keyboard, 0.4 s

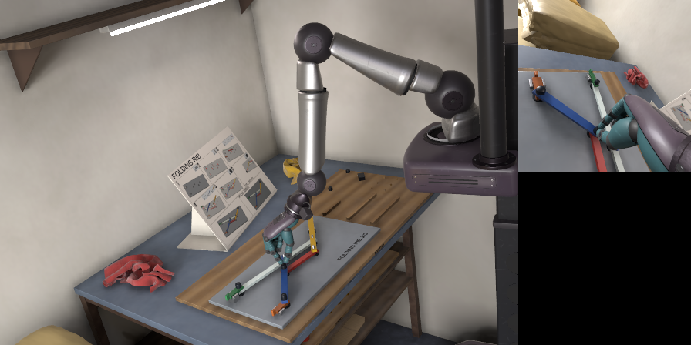R -91 826 1352, 0 100 0, -100 0 0, 0, tips 15 37 125, 17 52 126, 7 43 74, -10 40 66, -21 39 60. Base. Camera 1661, -7 38 92, 98 18 0

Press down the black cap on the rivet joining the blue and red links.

> d1 f9 thumb 0 3 0 index 0 -1 -1 middle 0 0 -1 ring 0 1 -1
